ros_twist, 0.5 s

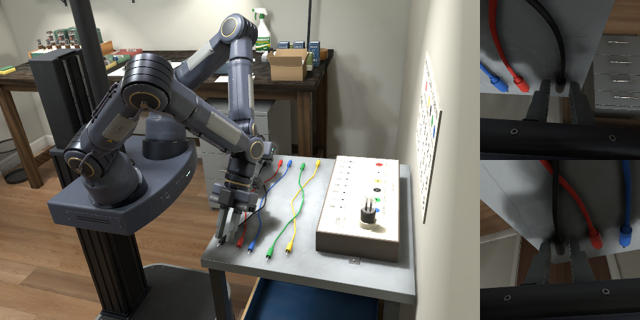R 414 -223 857, -15 -54 -83, 97 -26 0, 22. L 406 171 858, 6 67 -74, -100 9 0, 22. Base. Camera 763 -962 1492, -32 82 -47, 94 32 -9

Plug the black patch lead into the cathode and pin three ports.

right_twist: {linear: {x: -0.001, y: -0.001, z: -0.001}, angular: {x: 0.00, y: 0.00, z: 0.00}}
right_gripper: {position: 0.001}
left_twist: {linear: {x: -0.001, y: 0.001, z: 0.000}, angular: {x: 0.00, y: 0.01, z: 0.00}}
left_gripper: {position: 0.000}
cmd_vel: {linear: {x: 0.000, y: 0.000}, angular: {z: 0.000}}
